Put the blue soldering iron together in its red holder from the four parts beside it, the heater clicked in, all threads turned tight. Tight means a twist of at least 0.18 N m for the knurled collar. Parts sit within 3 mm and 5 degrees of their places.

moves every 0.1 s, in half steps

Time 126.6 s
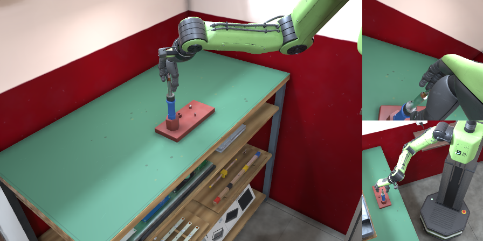C535 R482624474491600505459492591048t514515624i521578625m504578625r487579622e569588467

R510444496501514520500
R514456493495522520500
R516468491493528518500
R516478491491530516500
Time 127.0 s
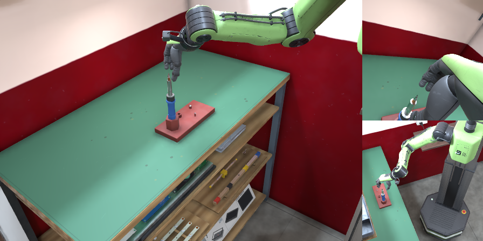C535 R484614472477597505475489596048t514515624i521578625m504578625r487579622e571584471

R516484493491528516500
R516486493491528518500
R516486491489528519500
R514488493491526514500
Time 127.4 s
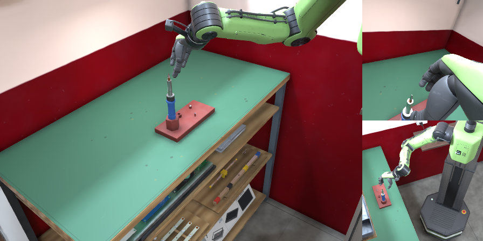C535 R488610471463593504500496600048t514515624i521578625m504578625r487579622e572584471

R510492496493520510500
R506494496494514508500
R504496496496510506500
R504498498498506504500
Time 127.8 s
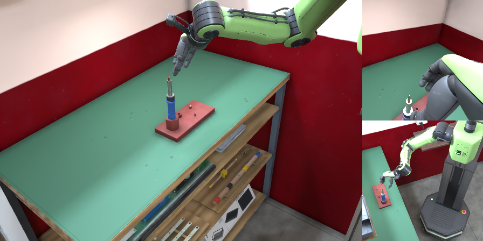C535 R489609470459591504510500600048t514515624i521578625m504578625r487579622e572585471

hold
hold
hold
R525500483502492500500
R550500467502484502500
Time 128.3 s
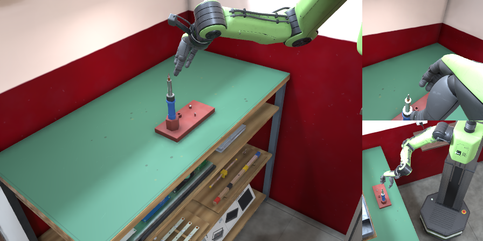C535 R489609469458591504510500600048t514515624i521578625m504578625r487579622e574584472

R566498461502478502500
R568500461500478502500
R558502463498480500500
R545502470498484500500
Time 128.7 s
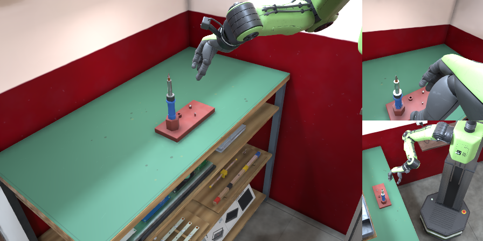C535 R504609461456590499494499600048t514515624i521578625m504578625r487579622e587576479

R523502483498492500500
hold
hold
R500500498
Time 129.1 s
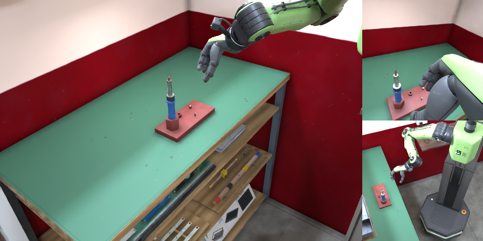C535 R508609458456590495489500599048t514515624i521578625m504578625r487579622e590574481

hold
hold
hold
hold
